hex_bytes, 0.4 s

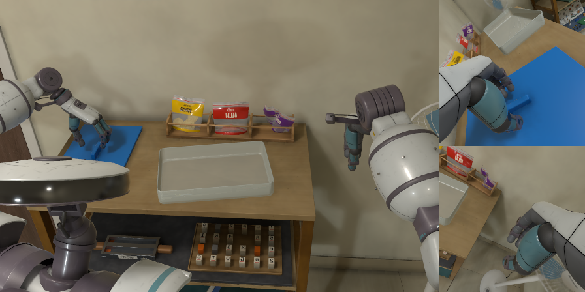R 319 719 945, 0 100 0, 18 0 98, 31, tips 22 32 153, 30 84 155, 6 83 154. L -484 885 1302, 0 100 0, -99 0 11, 55, tips 21 -22 153, 30 -101 155, 6 -94 155. Camera 947, -2 58 82, 100 4 0

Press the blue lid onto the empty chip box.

8007FF800800800800BDB8008008008008008008008008008027FD8CA800800800A278007F18017FF85D8017F882C800
